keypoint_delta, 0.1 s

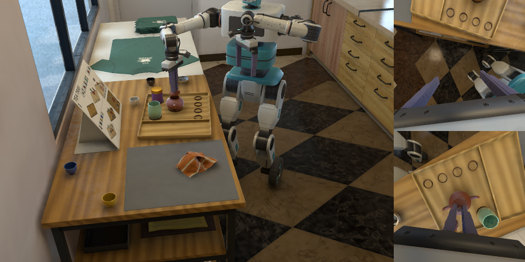R -146 925 1878, 1 100 0, -49 0 -87, 15. L 221 836 1899, 0 100 0, -44 0 90, 128. Base. Camera 1872, -2 53 85, 100 3 0

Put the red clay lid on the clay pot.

R500503500497500496501500504 L500500500 B500500500
